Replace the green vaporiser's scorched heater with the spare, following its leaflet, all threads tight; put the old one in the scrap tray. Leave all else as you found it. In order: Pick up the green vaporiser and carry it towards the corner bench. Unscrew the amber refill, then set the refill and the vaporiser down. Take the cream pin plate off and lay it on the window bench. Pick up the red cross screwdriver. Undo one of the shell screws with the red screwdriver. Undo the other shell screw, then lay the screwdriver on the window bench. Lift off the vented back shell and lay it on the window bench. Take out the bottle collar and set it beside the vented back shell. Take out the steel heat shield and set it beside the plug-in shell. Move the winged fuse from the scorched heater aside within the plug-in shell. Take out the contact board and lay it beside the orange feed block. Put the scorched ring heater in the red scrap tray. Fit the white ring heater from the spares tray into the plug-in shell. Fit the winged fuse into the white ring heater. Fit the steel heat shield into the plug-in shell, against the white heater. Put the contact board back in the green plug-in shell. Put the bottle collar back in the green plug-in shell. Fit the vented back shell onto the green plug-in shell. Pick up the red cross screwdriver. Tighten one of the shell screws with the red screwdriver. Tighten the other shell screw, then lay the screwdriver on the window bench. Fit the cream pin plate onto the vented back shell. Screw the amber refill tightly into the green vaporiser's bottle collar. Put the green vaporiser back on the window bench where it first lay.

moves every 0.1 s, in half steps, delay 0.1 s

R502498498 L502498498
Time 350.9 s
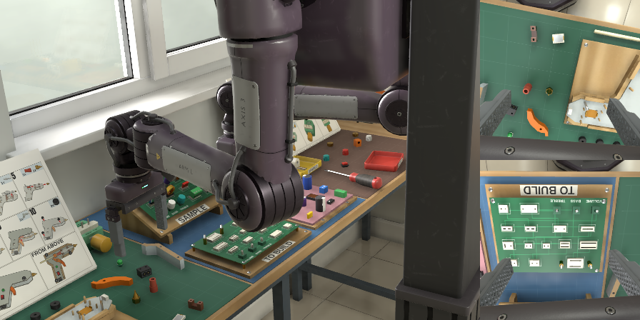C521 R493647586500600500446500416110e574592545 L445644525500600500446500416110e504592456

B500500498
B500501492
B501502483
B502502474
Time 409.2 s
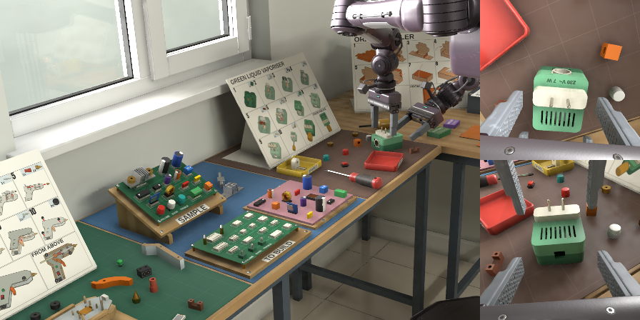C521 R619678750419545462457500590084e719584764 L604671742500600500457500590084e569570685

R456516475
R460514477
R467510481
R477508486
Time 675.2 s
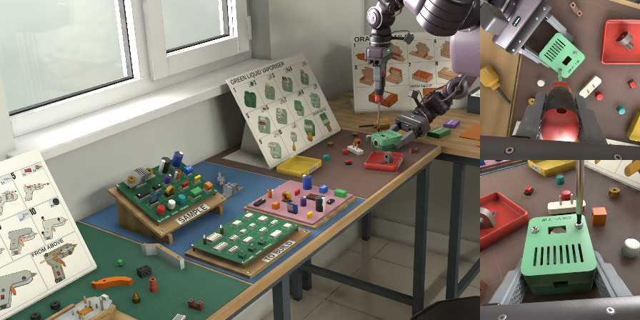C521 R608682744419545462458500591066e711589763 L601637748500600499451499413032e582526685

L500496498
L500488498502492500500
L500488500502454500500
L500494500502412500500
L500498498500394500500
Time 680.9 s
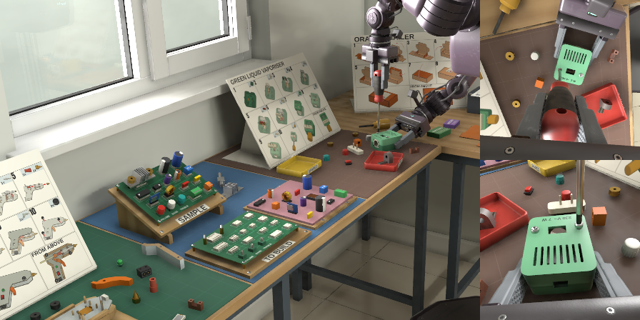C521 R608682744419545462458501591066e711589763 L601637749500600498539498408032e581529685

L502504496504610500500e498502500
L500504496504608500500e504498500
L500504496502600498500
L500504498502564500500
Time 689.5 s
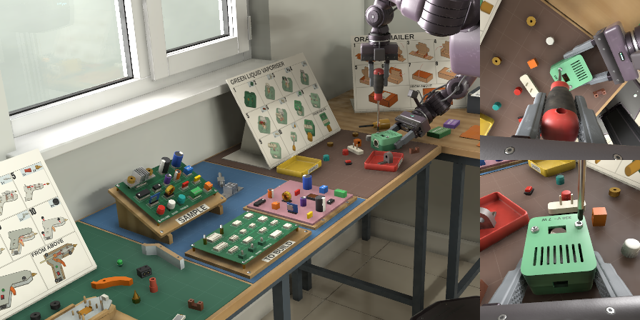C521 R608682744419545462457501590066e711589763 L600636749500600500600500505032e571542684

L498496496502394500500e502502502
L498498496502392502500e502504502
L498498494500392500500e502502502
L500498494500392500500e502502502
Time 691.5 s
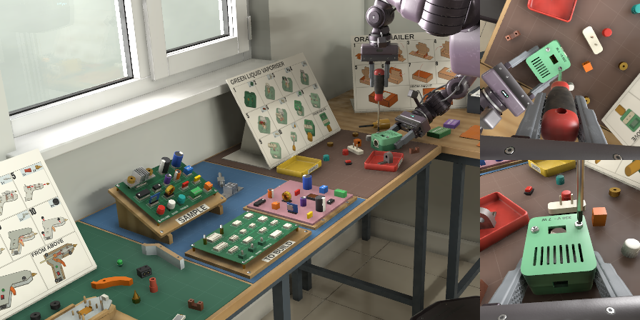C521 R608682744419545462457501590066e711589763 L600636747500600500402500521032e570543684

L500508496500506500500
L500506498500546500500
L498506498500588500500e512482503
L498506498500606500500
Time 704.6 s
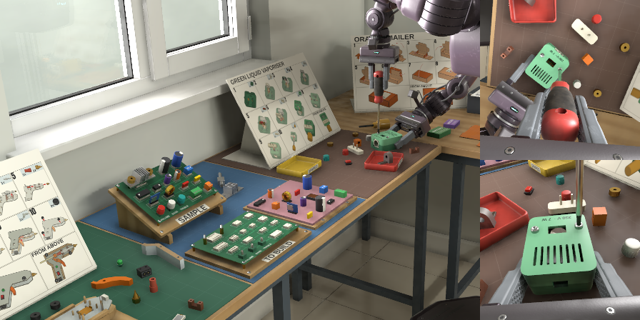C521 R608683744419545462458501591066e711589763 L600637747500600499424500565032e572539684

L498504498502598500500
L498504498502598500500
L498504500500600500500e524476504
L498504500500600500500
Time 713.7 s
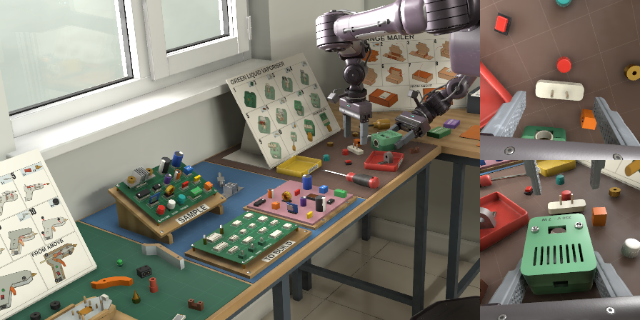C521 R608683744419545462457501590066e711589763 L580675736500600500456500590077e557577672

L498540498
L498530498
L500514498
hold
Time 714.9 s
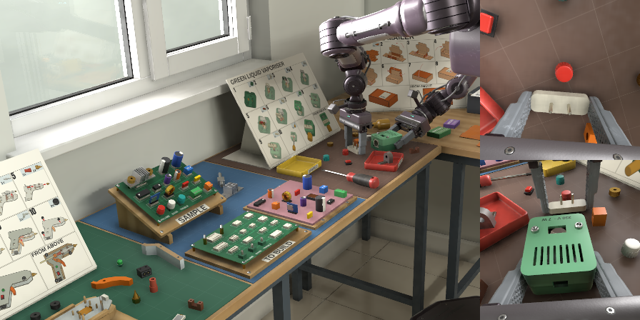C521 R608683744419545462457501590066e711589763 L580684736500600500457500590063e559581673

L500498498500500498490
hold
hold
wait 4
L500478498
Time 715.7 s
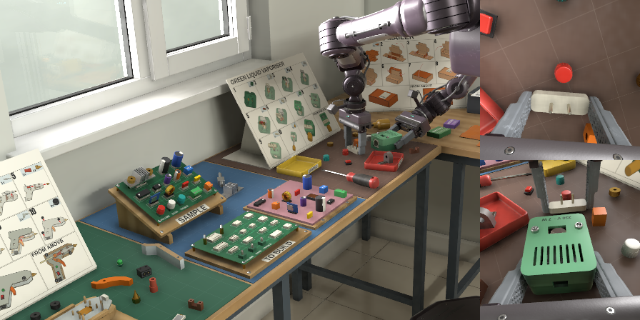C521 R608683744419545462457501590066e711589763 L580684736500600500457500590063e559581673

L500456498
L502442496e490466503
L508438499
L538446507
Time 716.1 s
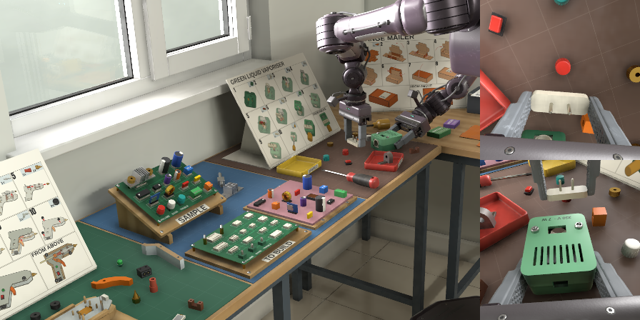C521 R608683744419545462457501590066e711589763 L580674736500600501457500590063e556575672

L567462515
L581480518
L579494518500502500500e545496545
L565506513e541492539
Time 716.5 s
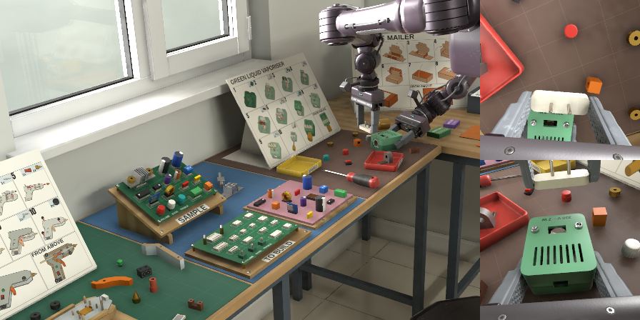C521 R608683744419545462457501590066e711589763 L595667740500600500457500590063e563574680

L547514510e534500529
L524520504
L506524498
L500514498
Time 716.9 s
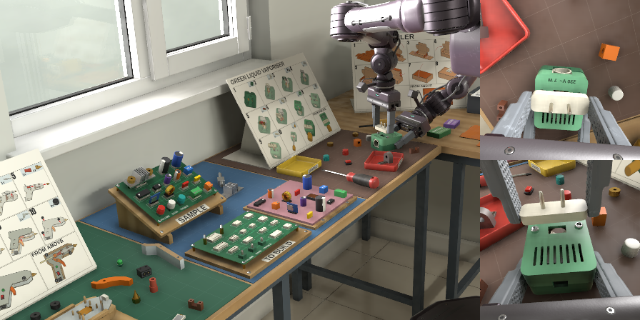C521 R608683745419545462457501590066e711589763 L603670742500600500458500591063e568574683

hold
hold
hold
hold
L498502498
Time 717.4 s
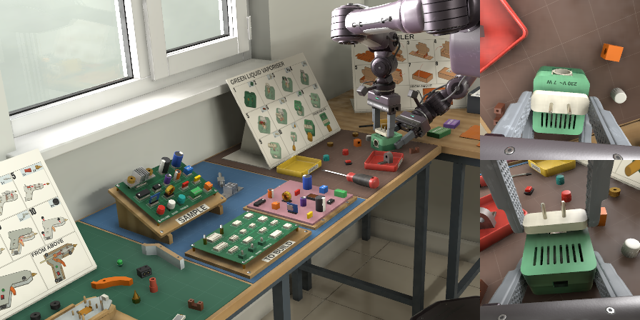C521 R608683744419545462457501590066e711589763 L603672742500600500458500591063e568575683

L498506498
L498508498
L498508498
L500504498
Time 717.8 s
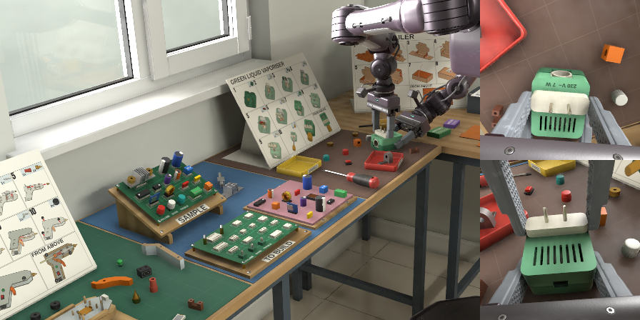C521 R608683744419545462457500590066e711589763 L603674742501600500458500591063e568576683

hold
hold
L498508498
L498512498
L498516498
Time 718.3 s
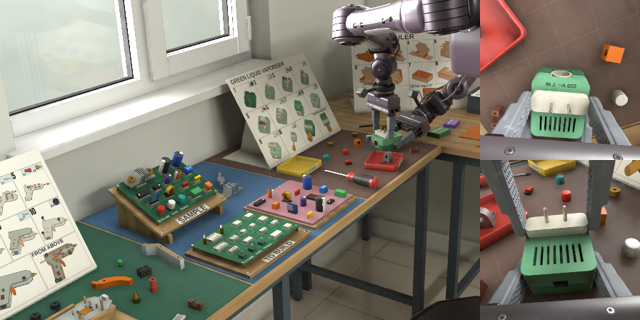C521 R608683744419545462458501591066e711589763 L603674742500600500458500591063e569576684

L498520498
hold
hold
L498514498
L498510498
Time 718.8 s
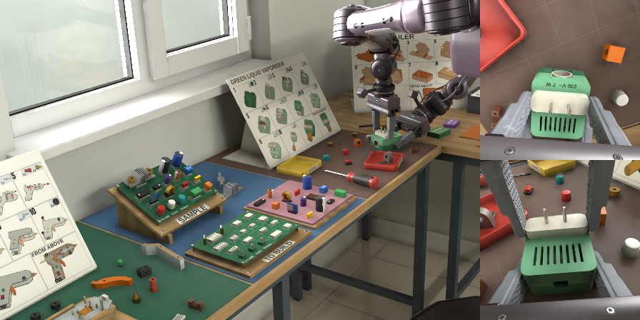C521 R608683744419545462458501591066e711589763 L603674742501600500458500591063e569576684

L498506498
L498502498
L498498498
L498494498
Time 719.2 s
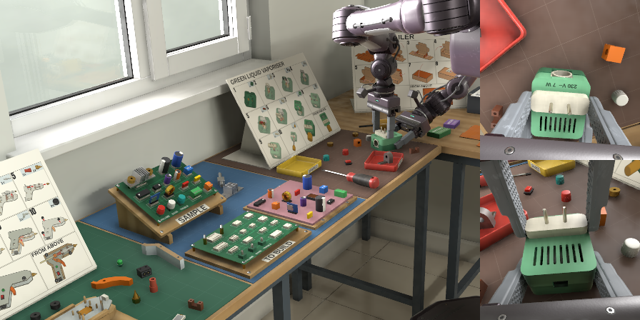C521 R608683745419545462458501591066e711589763 L603674742501600500458500591063e569576683

hold
hold
hold
R502500496500500500512 L500500498
L500502498500498500513
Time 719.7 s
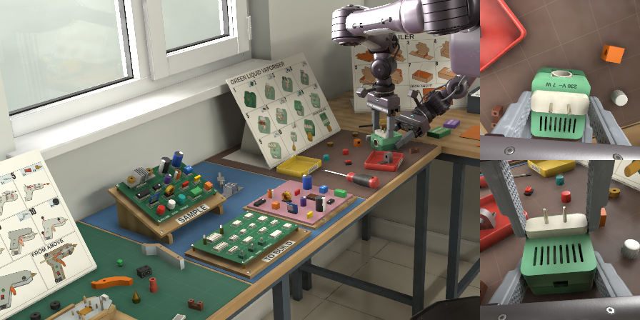C521 R608682745419545462458501591066e711589763 L603674742500600500458500591063e569576683

L498502498
hold
hold
hold
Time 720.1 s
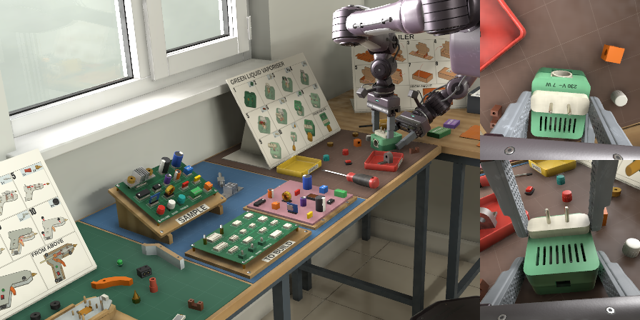C521 R608683744419545462457501590078e711589763 L603674743500600500457500590076e569576684

hold
L500498496500500500508
hold
R502496500
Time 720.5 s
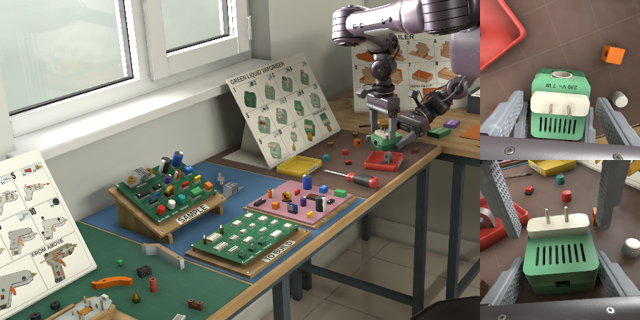C521 R608682744419545462458501591078e711589763 L603674742500600500457500590084e569576683

R521486508
R541472517 L502502498
R549448522 L510512503
R544428525500500500478 L518524505
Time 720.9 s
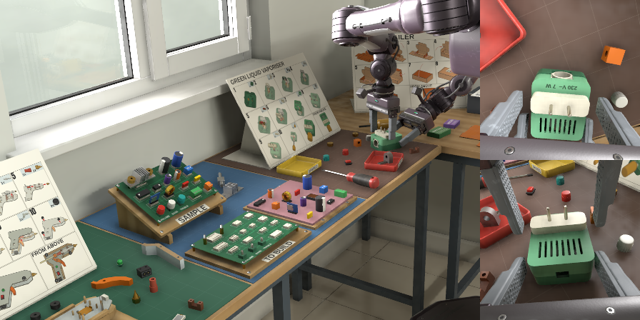C521 R614678747419545462458501591078e719583764 L603675743500600500457500590084e570577684

R524432548502508500500 L520528505
R504448575502516498500 L517526507
R491472594500522498500 L514522507
R482492605500526498500 L510516503500500500460
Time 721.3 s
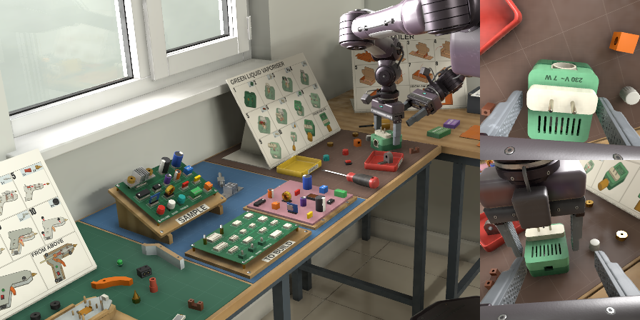C521 R618665761417546469466500594074e726576764 L607681745500600500457500590084e575581686

R482502603502526498500 L506508500502500500460
R485502593502524498500 L502502498502500500460
R488506577502522498500
R491514562502518498500 L498498496500500500460
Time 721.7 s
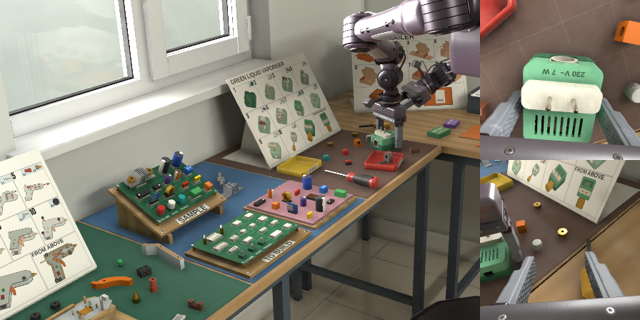C521 R614666783413547486484500599056e723578764 L609683745500600500457500590068e576582687

R495526536500510498500e470520504 L498498496500500500490
R497530514500504500500e470520502 L500498496500500500490
R500520500 L500498498500500500490
R500506498
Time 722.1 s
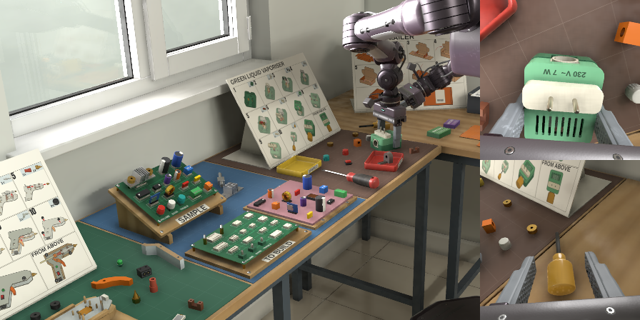C521 R613671790413548491490500600056e719581764 L608683745500600500457500590066e576581687

R500498498 L500498496
hold
hold
hold
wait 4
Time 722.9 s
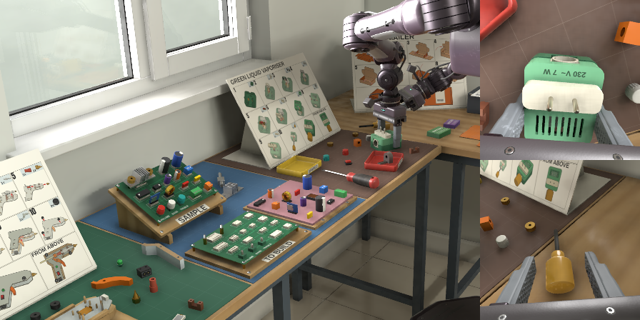C521 R613672790413548491490500600056e718582764 L609683745500600500457500590066e576581687

R496514494500496500500 L500468498
R497530490500494500500 L498442496500506500500
R497534490502496500500 L496440496500540500500
R498530496502498500500 L494450494500574500500
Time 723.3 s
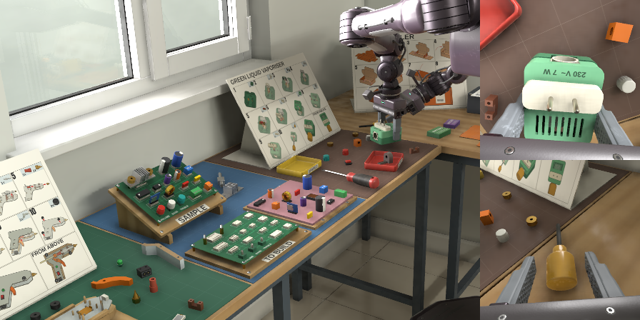C521 R613677789413548489487500599056e715586764 L608674745500600500470500595066e573576686

R500524496 L487458491500588502500e490448503
R502518498500500500460 L481462489500592500500e488446501
R500508498500500500460 L475466484500592500500
R500500498500500498460 L469470482500592500500
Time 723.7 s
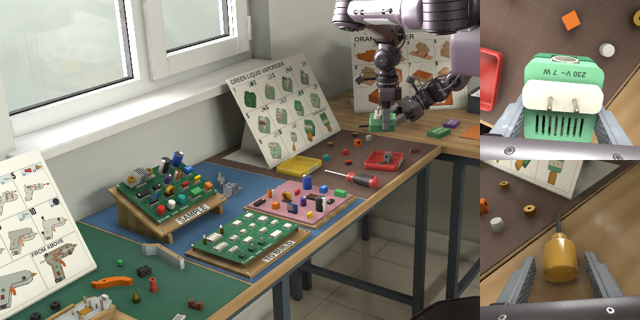C521 R613682789413548488487500599056e713589763 L604666743500600500538500592066e569565686

R500498496 L467472481500592500500
L467472481500592500500
L469472482500592500500
L469472482500592500500e491450487
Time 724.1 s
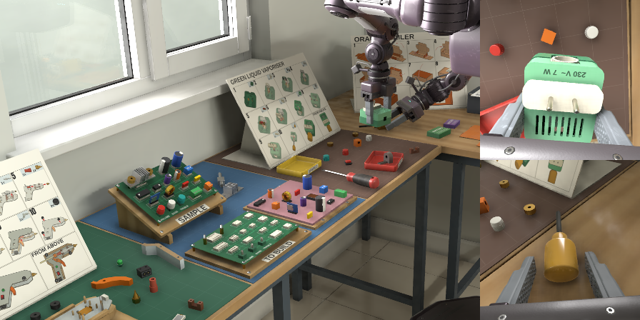C521 R613682789413548488487500599056e713589763 L597660740500600500590500544066e565555682

L467472481500592500500e497450490
R500498498500500500460 L467472481500592500500
R500496498500500500490 L469472482500592500500
R498492498500500500490 L467472481500592500500
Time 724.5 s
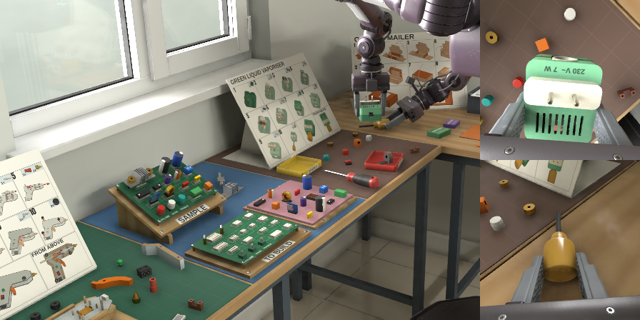C521 R613682789413548488487500599035e713589763 L590654736500600500597500475066e563543679

R500474498502500500490 L467472481500592500500e491470481
R500452498 L469472482500592500500e488478479
R500446498 L471476482500584500500e486484479
R500454496 L477480486500568500500e491488485
